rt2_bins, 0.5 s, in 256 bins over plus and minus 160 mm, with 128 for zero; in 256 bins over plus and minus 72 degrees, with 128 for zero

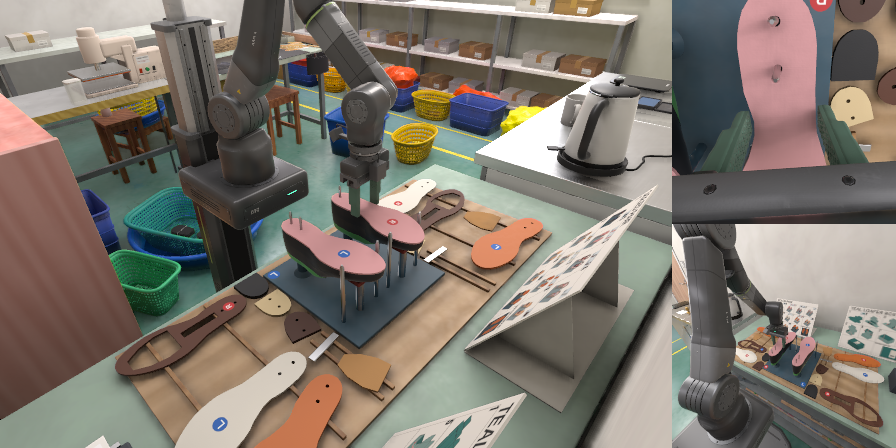R 468 31 153, 1 -1 -100, -4 100 -1, 56. Base. Camera 997 -575 650, -59 58 -56, 71 70 -3

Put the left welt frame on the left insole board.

0 128 129 136 128 128 129 89 128 128 128
